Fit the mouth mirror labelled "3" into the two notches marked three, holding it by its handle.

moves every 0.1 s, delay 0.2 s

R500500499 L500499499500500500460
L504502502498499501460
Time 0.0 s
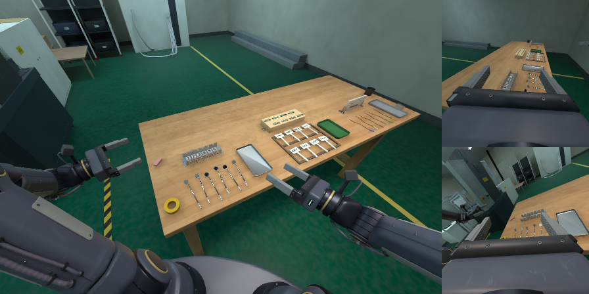C545 R542602325430507572568540562110e581537234 L422608352576507565565506424110e413545275

L511506507495498503460
R501499499 L520510514492496505460
L525514520488494507460
L529518522486493509460
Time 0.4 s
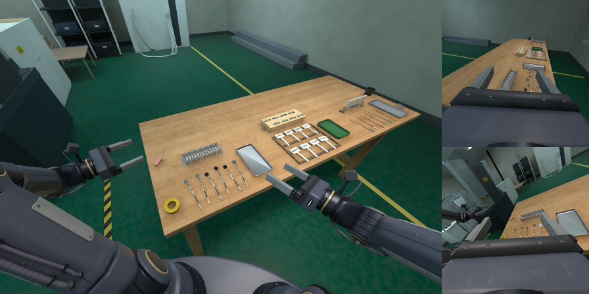C545 R542602325431507572568540562110e581537234 L426611355573514567567504426079e415544274

L531519522485492509460
L533520521484492508471
L534520520484491507500
L535521518484490507500
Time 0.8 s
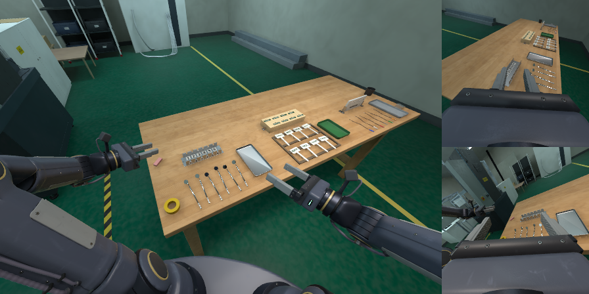C545 R542602325431507572568540562110e581537234 L437618364565533569573498432028e418542273

L535522515484489506500
L536523512485488505500
L538523509486487504500
L538523505486486503500
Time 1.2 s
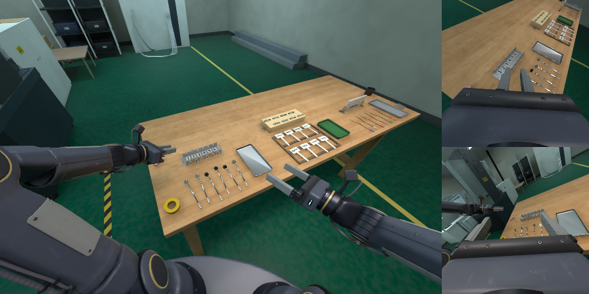C545 R542602325431507572568540562110e580537234 L453628372550556566584489446021e421542276

L536522501488486502500
L536523497489485502500
L536524492491484502500
L538524487493483502500
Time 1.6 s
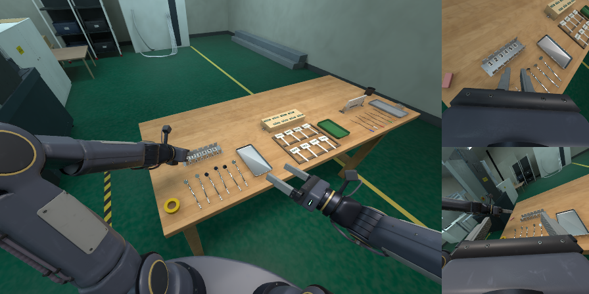C545 R542602325431507572568540562110e580537234 L467637373537568564592485463021e423543282

L535523483495481501500
L535523478496481502500e521512537
L532522474498481503500e532512537
L530521470501481504500
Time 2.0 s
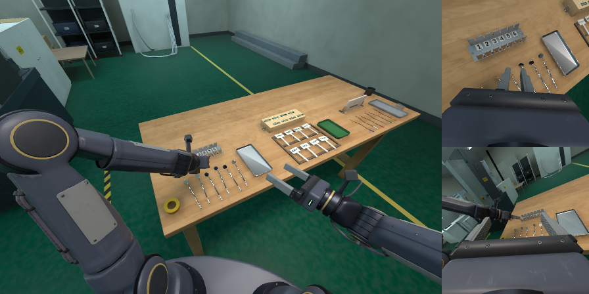C545 R542602325431507572568540562110e580537234 L484648367517575564598484492021e429548299

L528520467502481504500
L526519465503481505500
L523518464504482507500
L521516464505483508500
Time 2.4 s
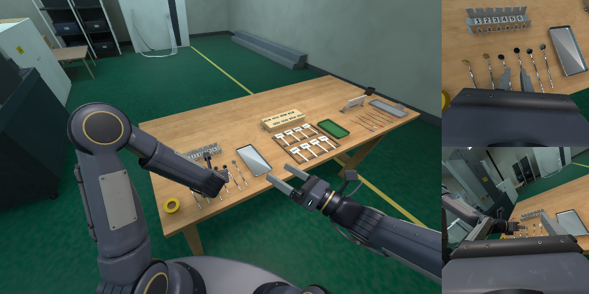C545 R542602325431507572568540562110e580537234 L494656356498575566598489515021e441552311

L517513468504485508500
L513511473503488506500
L509508480502492504500
L505505486502495503500
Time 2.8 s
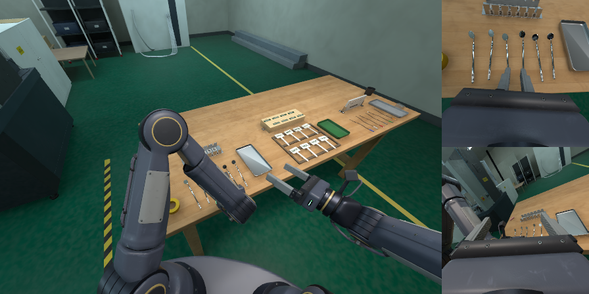C545 R542602325431507572568540562110e580537233 L503662342475569568593498537021e467560319

L503503492501497502500
L501501496
L500500498500499500500
hold
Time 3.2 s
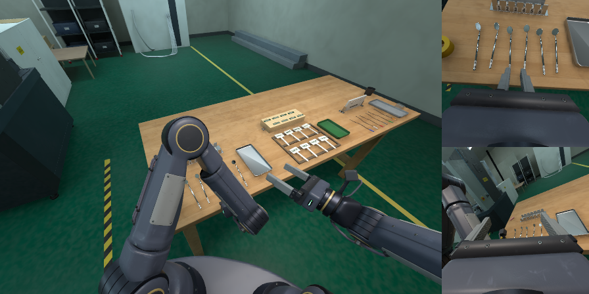C545 R542602325431507572568540562110e580537234 L505664337468567567590500543021e479565319

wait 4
L498499499
hold
hold
hold
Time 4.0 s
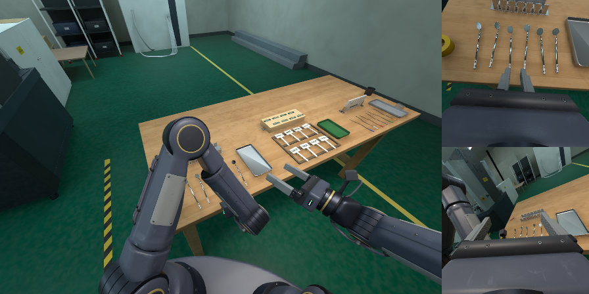C545 R542602325431507572568540562110e580537234 L505664337467567567590500544021e479565319

L499501502497500498500
L499502504493500497500
L499504507489501495500
L500504509486501494500
